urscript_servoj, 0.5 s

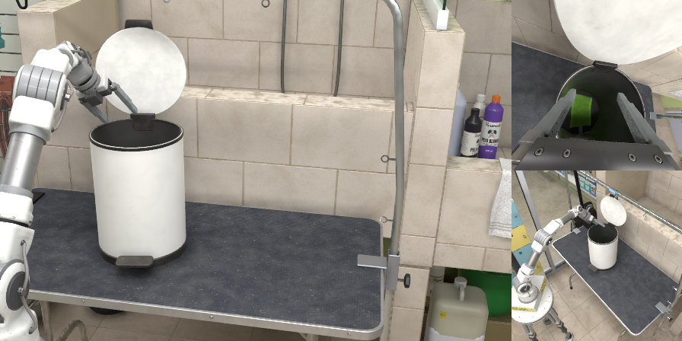R joints -42 37 25 64 -49 53 -156, 490 542 388, 62 27 -74, 69 -64 34, 80. Torso joints 276. Camera -138 -988 906, 53 75 -39, 82 -57 2
servoj([-0.7344, 0.6384, 0.4424, 1.1217, -0.8503, 0.9275, -2.7192])
rq_move(1)
set_torso([0.276])

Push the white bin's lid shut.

servoj([-1.0521, 0.7440, 0.3202, 0.8921, -1.1376, 1.0458, -2.6603])
